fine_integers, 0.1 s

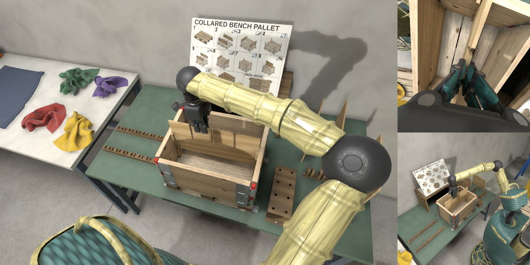R 625 94 338, 0 -6 -100, 100 9 -1, 6. Base. Camera 136 -205 1062, 51 33 -79, 41 -90 -11
62452,9364,33836,20927,22897,-770,560,0,0,0

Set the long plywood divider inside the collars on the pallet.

62433,9308,31133,20926,22899,-709,0,8,1,-2
